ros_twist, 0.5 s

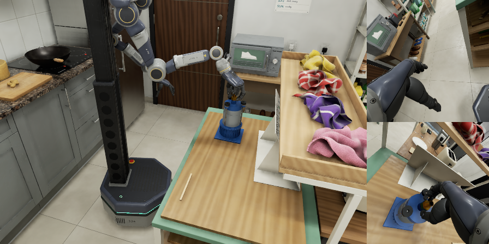R 592 -213 1047, -1 0 -100, 88 -48 0, 29, tips 15 24 125, 24 68 125, 6 70 126, -10 40 59, -22 39 54. L 190 289 797, 0 0 -100, -96 -29 0, 96, tips 15 12 123, 21 -106 124, 4 -106 125, -13 -107 122, -28 -104 102. Base. Camera 370 -1440 1655, -2 85 -53, 100 4 2

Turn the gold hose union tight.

right_twist: {linear: {x: 0.001, y: 0.000, z: -0.001}, angular: {x: 0.00, y: 0.00, z: 1.96}}
right_gripper: {position: 0.032}
right_thumb: {thumb_x: 0.000, thumb_y: 0.000, thumb_z: 0.000}
right_index: {index_x: -0.002, index_y: 0.002, index_z: 0.000}
right_middle: {middle_x: 0.000, middle_y: 0.000, middle_z: 0.000}
right_ring: {ring_x: 0.000, ring_y: 0.000, ring_z: 0.010}
right_little: {little_x: -0.001, little_y: 0.000, little_z: 0.008}
left_twist: {linear: {x: 0.001, y: 0.000, z: 0.000}, angular: {x: 0.00, y: 0.00, z: 0.00}}
left_gripper: {position: 0.096}
left_thumb: {thumb_x: 0.000, thumb_y: 0.000, thumb_z: 0.000}
left_index: {index_x: 0.000, index_y: 0.000, index_z: 0.000}
left_middle: {middle_x: 0.000, middle_y: 0.000, middle_z: 0.000}
left_ring: {ring_x: 0.000, ring_y: 0.000, ring_z: 0.000}
left_little: {little_x: 0.000, little_y: 0.000, little_z: 0.000}
cmd_vel: {linear: {x: 0.000, y: 0.000}, angular: {z: 0.000}}
